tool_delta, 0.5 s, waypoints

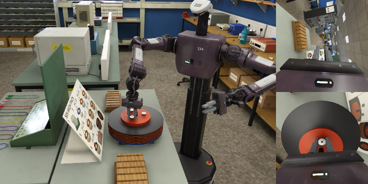R -21 707 1131, 0 100 0, -96 0 27, 24. L 327 539 942, -85 7 -52, -19 -96 19, 16. Base. Camera 1680, 1 44 90, 100 -2 0

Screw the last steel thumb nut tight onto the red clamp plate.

R499501501500500600476 L500501500 B500500500
